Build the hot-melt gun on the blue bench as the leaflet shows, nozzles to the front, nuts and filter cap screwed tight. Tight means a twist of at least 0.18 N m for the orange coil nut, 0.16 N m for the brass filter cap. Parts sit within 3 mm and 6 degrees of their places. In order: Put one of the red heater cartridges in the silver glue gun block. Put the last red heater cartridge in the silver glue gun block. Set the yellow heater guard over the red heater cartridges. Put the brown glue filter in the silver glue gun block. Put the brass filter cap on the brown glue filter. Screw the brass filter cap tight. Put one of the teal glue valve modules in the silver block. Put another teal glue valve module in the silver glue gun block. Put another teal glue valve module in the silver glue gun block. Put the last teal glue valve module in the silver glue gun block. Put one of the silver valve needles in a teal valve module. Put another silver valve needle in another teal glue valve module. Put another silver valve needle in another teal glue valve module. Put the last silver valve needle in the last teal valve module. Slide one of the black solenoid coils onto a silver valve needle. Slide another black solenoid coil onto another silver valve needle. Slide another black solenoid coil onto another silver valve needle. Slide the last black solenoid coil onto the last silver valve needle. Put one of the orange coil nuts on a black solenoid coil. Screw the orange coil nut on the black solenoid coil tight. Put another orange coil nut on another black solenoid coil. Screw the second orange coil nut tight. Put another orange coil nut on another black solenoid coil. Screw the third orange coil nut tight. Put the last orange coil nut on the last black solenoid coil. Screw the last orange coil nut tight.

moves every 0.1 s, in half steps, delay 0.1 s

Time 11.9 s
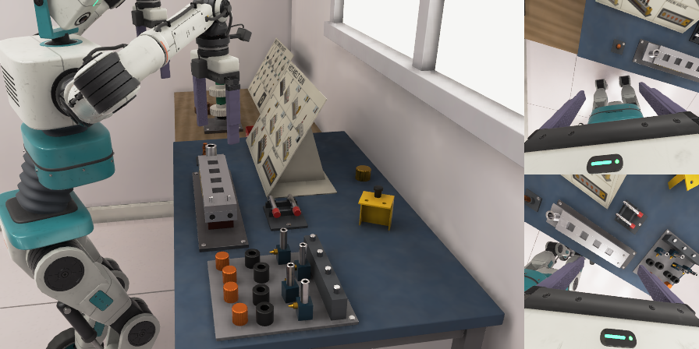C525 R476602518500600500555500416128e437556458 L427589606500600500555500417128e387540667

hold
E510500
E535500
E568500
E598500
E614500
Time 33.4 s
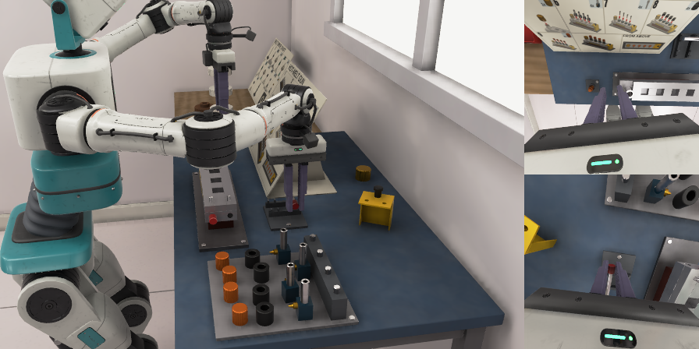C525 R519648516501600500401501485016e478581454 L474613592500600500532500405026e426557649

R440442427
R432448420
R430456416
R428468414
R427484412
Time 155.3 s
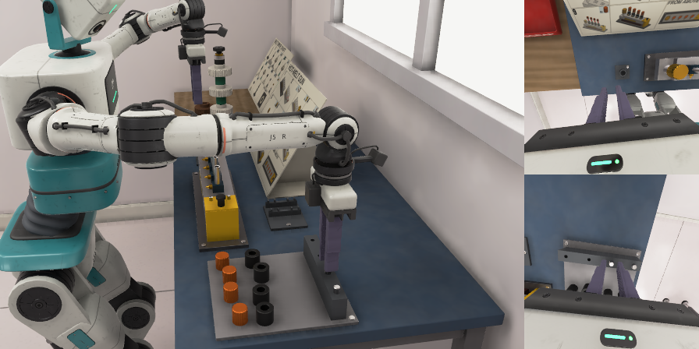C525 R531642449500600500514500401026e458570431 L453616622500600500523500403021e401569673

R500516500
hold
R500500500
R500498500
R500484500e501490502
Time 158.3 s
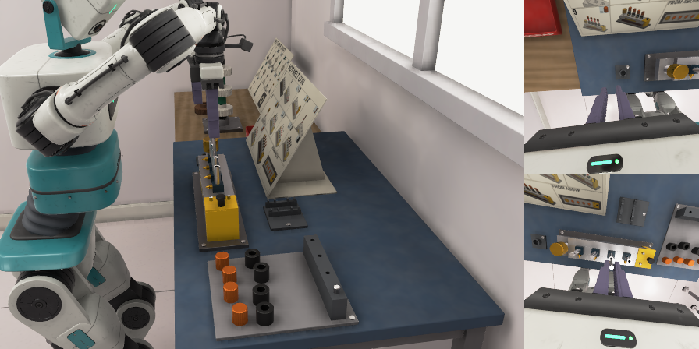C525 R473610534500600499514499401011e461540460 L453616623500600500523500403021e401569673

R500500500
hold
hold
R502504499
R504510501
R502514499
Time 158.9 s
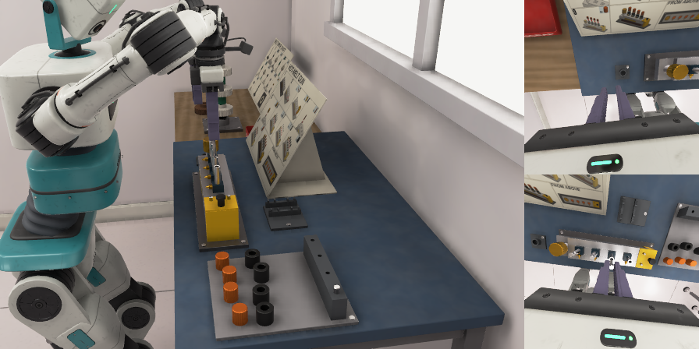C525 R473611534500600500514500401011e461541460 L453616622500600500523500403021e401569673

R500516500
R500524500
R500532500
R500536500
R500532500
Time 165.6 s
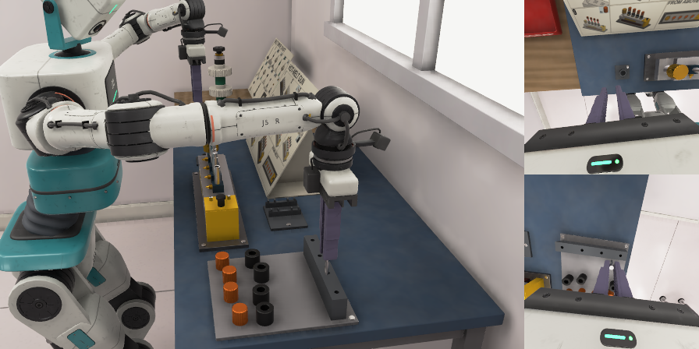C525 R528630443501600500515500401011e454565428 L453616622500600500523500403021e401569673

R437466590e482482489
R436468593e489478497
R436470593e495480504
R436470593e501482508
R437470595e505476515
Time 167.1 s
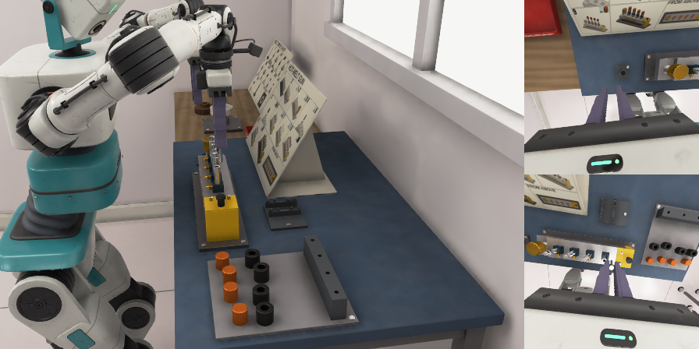C525 R477608517500600499514499401011e457544445 L453616623500600500523500403021e401569673

R496512508
hold
hold
hold
hold
R503504501
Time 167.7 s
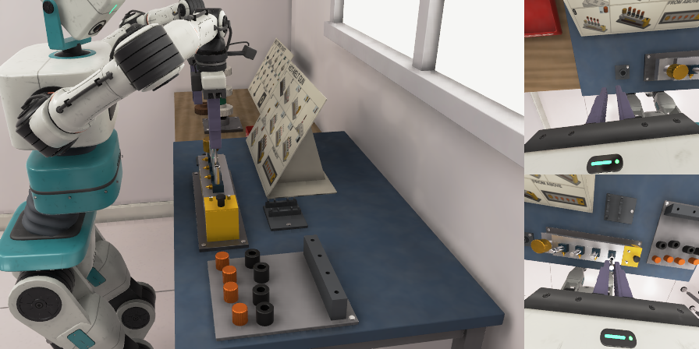C525 R474610520500600500515500401011e458544447 L453616622500600500523500403021e401569673

R503510501
R503514501
R502516499
R500524500
R500532500
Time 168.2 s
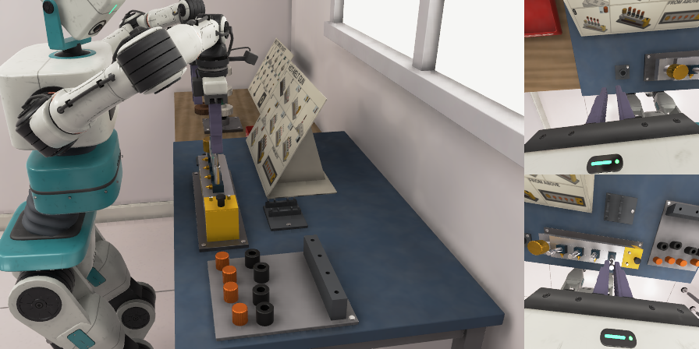C525 R475614521500600500515500401011e459545447 L453616622500600500523500403021e401569673

R500536500
R500534500e504506501
R500524500
R500512500
R500506500
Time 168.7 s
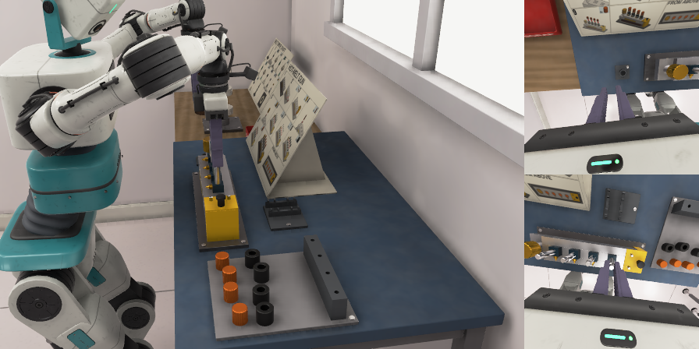C525 R475622521500600500515500401011e460547447 L453616622500600500523500403021e401569673

hold
hold
R500502500500500500515
R500502500500500500510
hold
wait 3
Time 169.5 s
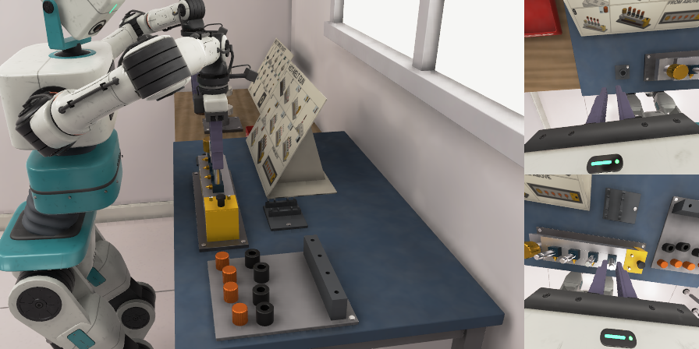C525 R475622521500600500515500401021e460548447 L453616622500600500523500403021e401569673

R500490500
R500474500
R506462485500506500507
R515460461500514500500
R527480436500522500516
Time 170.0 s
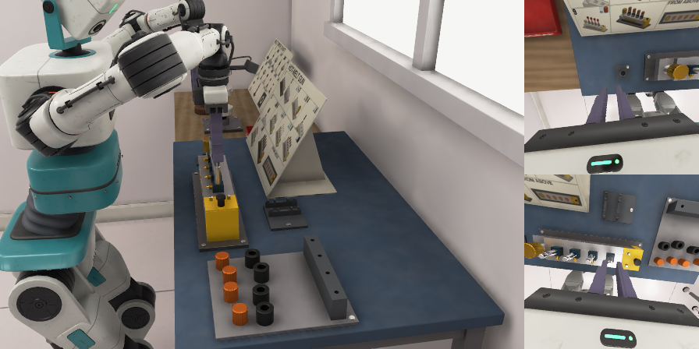C525 R476616518500600500511500401022e459546446 L453616623500600500523500403021e401569673

R536514412500528500500e468524437
R541542400500530500508e467538433
R541556402500528500500e468546437
R540564405497526499500e472548446
R539570409497526499500e472546453
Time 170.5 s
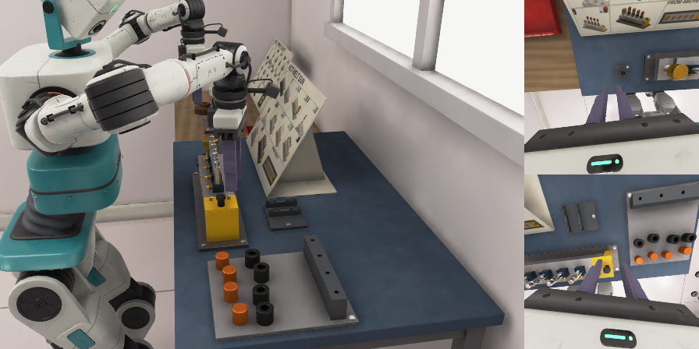C525 R486624493500600501485501401045e450555429 L453616622500600500523500403021e401569673

R535576415498522501500
R532578424498512501500
R525570441499506498504
R514552466
R506530485
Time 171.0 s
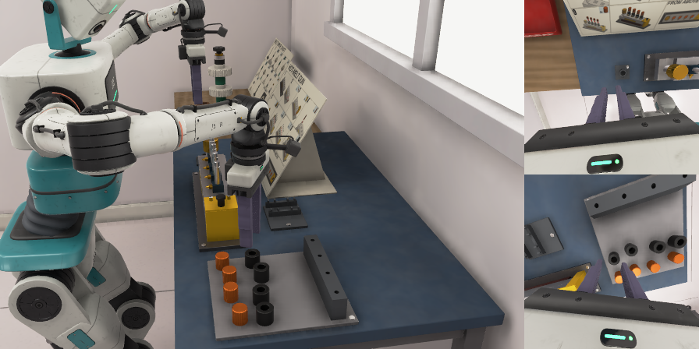C525 R494644473499600501471501404045e444567419 L453616622500600500523500403021e401569673

hold
R502502499498500501497
hold
R501500502500500500500
R499498503499500498507
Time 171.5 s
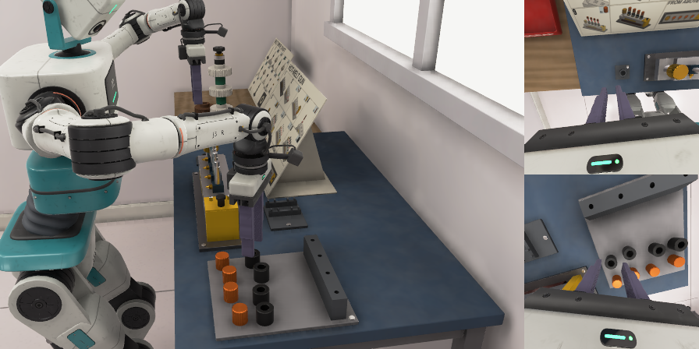C525 R495647472500600500471500404049e444568418 L453616622500600500523500403021e401569673

hold
R500500500
hold
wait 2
R500508500
R502518499
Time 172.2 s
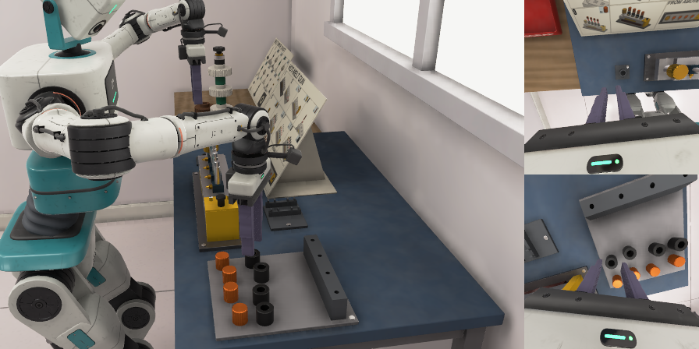C525 R495647472500600499471500404046e444568418 L453616622500600500523500403021e401569673

R502528499
R500532500e505504503
R501528502e505504503
R501522502502500499460e503502501
R500512500502500499460
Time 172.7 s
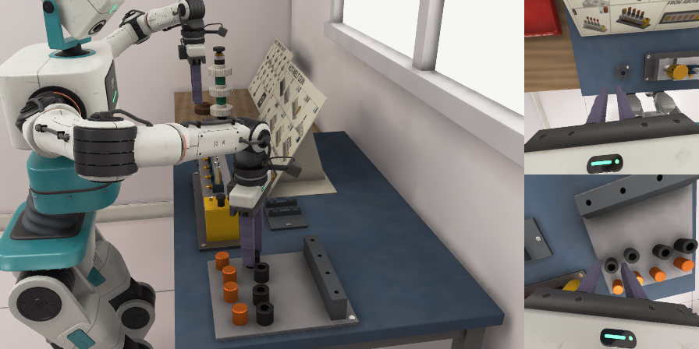C525 R495654472500600499471499404046e445570419 L453615622500600500523500403021e401569673

R500502500500500500460
R500498500500500500460
R500500500500500500490
R500500500500500500490
R500496500500500500490
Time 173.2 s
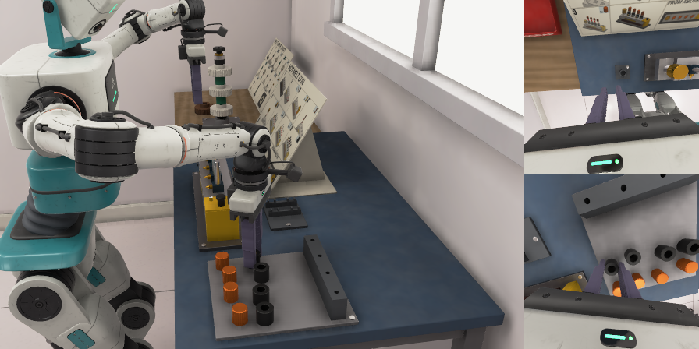C525 R495655472500600500471500404031e445570419 L453616622500600500523500403021e401569673

R500480500
R499460504
R494428515
R491402530
R484398552e512454523
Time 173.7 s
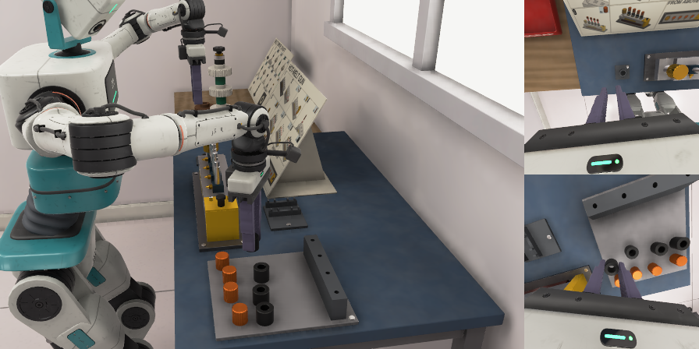C525 R494643475501600500471500404031e444568419 L453616622500600500523500403021e401569673

R477406571e520446535
R474418587e531448549
R471430598e533448556
R468444606e535448566
R467456610e535452575
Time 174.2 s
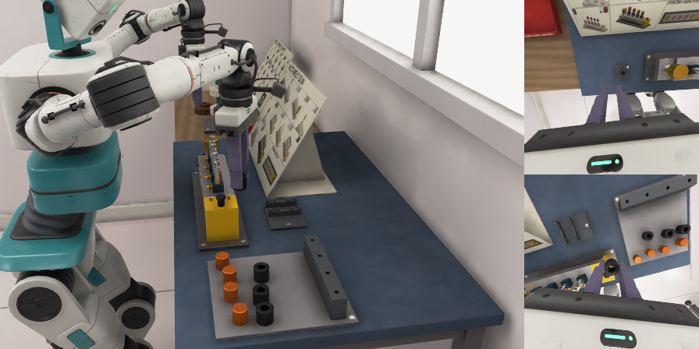C525 R488620497500600499471499404031e451554430 L453616622500600500523500403021e401569673

R466466614e533456582
R465472617e532460589
R466478619e527466594
R466486619e523472600
R464494619e518478604
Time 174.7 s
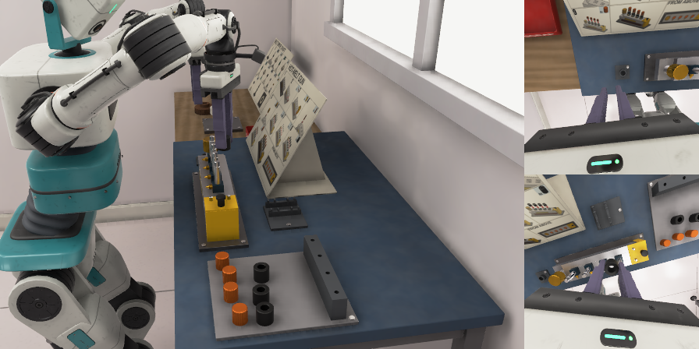C525 R478611530500600499471499404031e460541454 L453616622500600500523500403021e401569673

R466498619e512484606
R468506612e506492601
R471514598e502500590
R483520563e502506556
R492522528
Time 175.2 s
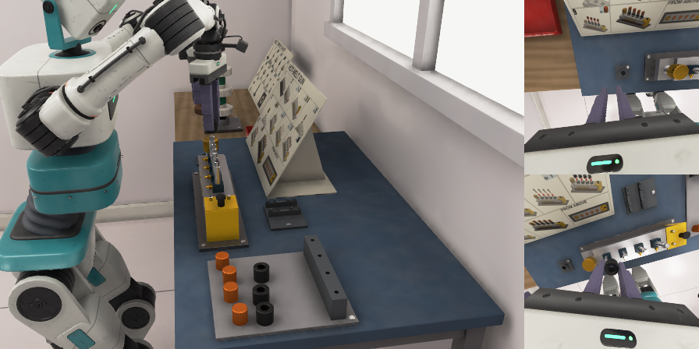C525 R469613559500600499471499404031e462537484 L453616623500600500523500403021e401569673

R500516506
R503506501
hold
hold
hold
R502504499
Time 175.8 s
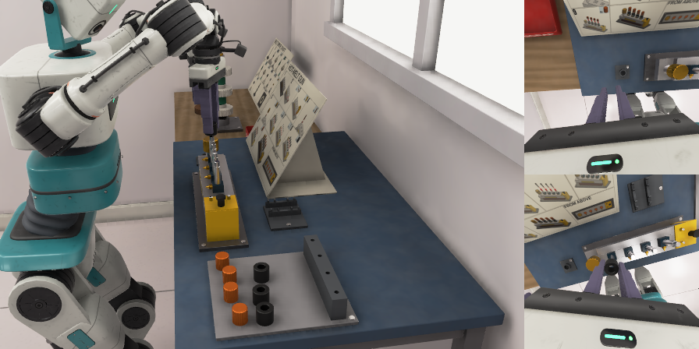C525 R469616561500600500471500404031e463539487 L453616622500600500523500403021e401569673

R502508499
R502512499
R500516500
R499524498
R500530500
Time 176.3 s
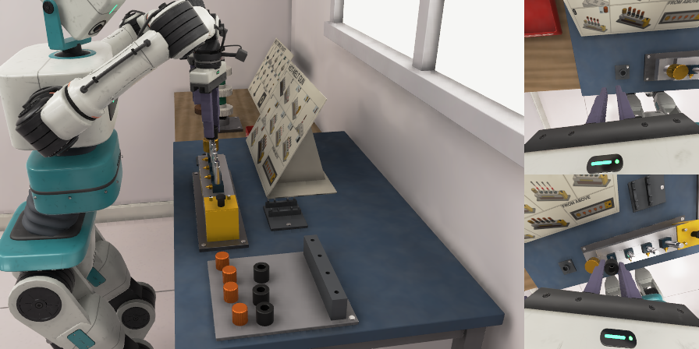C525 R469619561500600500471500404031e464540487 L453616622500600500523500403021e401569673

R500534500
R500536500
R500534500
R500530500e504506505
R500522500
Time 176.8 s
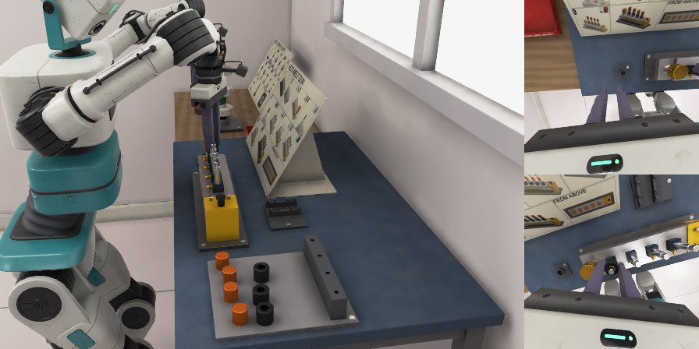C525 R469629561500600500471500404031e466544488 L453616622500600500523500403021e401569673

R500514500
hold
R500502500
hold
hold
R500502500500500500514
R500502500500500500510
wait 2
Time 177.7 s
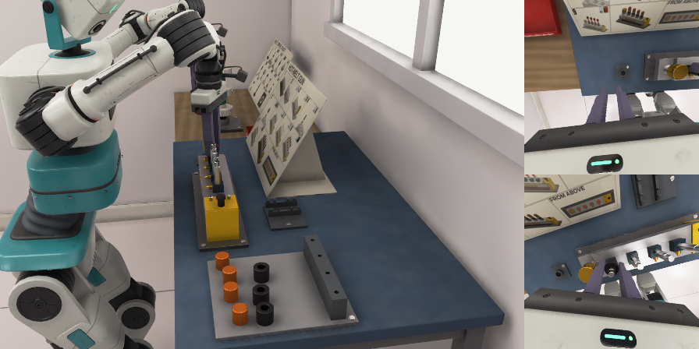C525 R469631561500600500471500404031e466544489 L453616622500600500523500403021e401569673

hold
hold
R500490500
R500474500
R502448493
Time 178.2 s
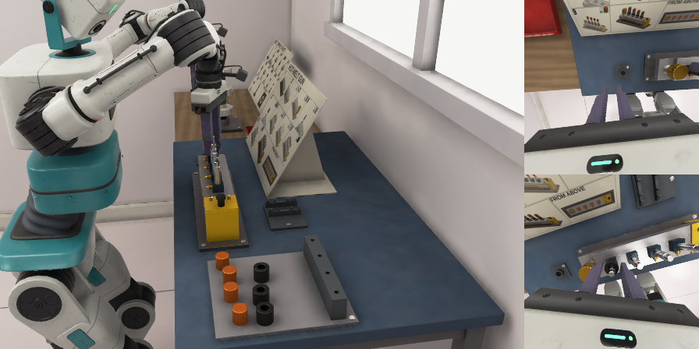C525 R469630561500600500471500404041e466544489 L453616622500600500523500403021e401569673

R506420481500498500500
R514420453500492500504e484472446
R523442418500484500500e487484418
R532468394500480500500e494502399
R534494387499480503500e494516394
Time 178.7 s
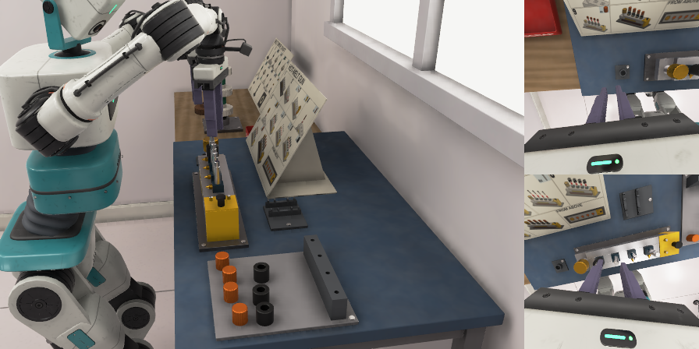C525 R473612548501600501480501402041e463539476 L453616623500600500523500403021e401569673

R534512386498482501500e489526398
R534524386498484501500e484536402
R534532387498486501500e482540407
R535536389498486501500e477542413
R533540390498486501504e471544419
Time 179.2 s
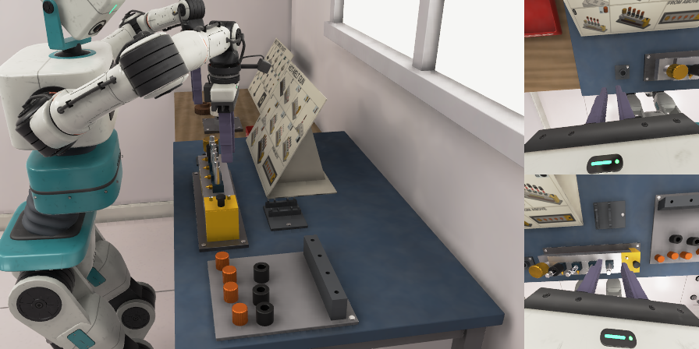C525 R482617516500600501496501400045e459547447 L453615622500600500523500403021e401569673

R534544392497486499500e467546425
R534546394497486499500e465546432
R532548394498486501500e463546439
R530550395498488501497e461544447
R531554397497488499500
